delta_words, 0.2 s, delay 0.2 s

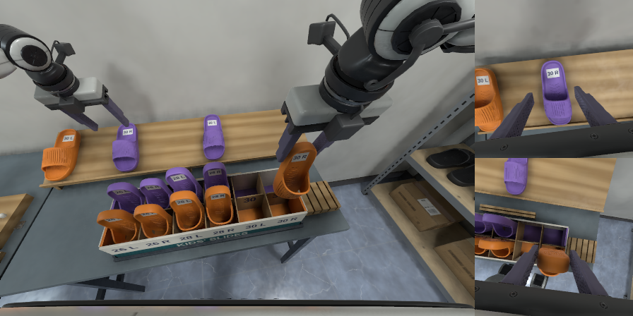R 129 278 248, -4 97 25, 98 0 18, 64. L -408 357 441, -6 94 34, 98 -1 21, 83. Base. Head 0 50. Camera 553, 0 77 64, 100 0 0

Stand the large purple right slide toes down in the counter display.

R left 2 down 26 tipaway 0 close 1 L left 6 down 34 away 35 B500500500 E500500
